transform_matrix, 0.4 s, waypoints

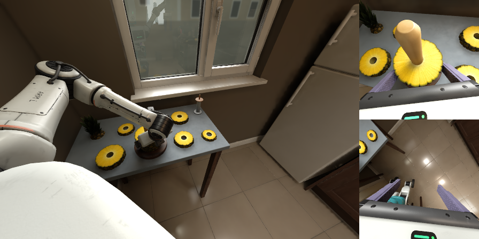R 403 -282 413, 0 0 -100, 0 -100 0, 128. L 396 381 54, 21 54 -82, 93 -36 0, 126. Base. Head 33 40. Camera 142 46 524, 65 41 -64, 54 -84 0
right matrix: 1.000 -0.001 -0.001 0.403 -0.001 -1.000 0.002 -0.282 -0.001 -0.002 -1.000 0.413; gripper: 0.128
left matrix: 0.290 0.934 0.206 0.396 0.762 -0.356 0.541 0.381 0.579 0.000 -0.815 0.054; gripper: 0.126
base: 0.000 0.000 0.000
head: 0.568 0.699

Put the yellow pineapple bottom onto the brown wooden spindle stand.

right matrix: 1.000 -0.001 0.000 0.403 -0.001 -1.000 0.002 -0.282 0.000 -0.002 -1.000 0.413
left gripper: 0.128
